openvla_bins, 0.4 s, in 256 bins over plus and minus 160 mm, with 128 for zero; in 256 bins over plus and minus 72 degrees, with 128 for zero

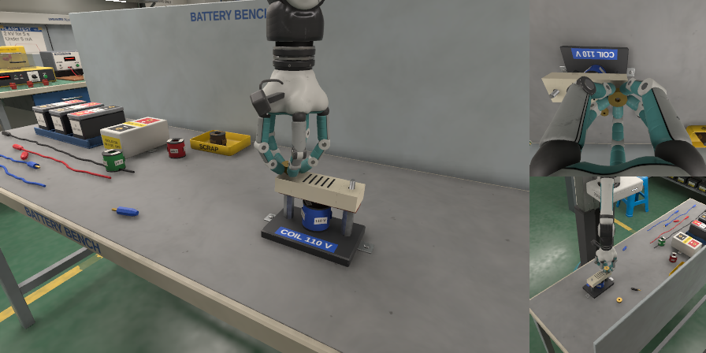R 42 -21 491, 1 90 43, -13 -42 90, 23, tips 0 -20 145, 18 -6 145, 13 16 146, -11 16 146, -18 -6 145. Base. Camera 1128, -1 -91 -42

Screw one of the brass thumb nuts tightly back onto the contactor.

128 128 128 128 199 161 14 128 128 128 128 128 128 128 128 128 128 128 128 128 128 128 128 128 128
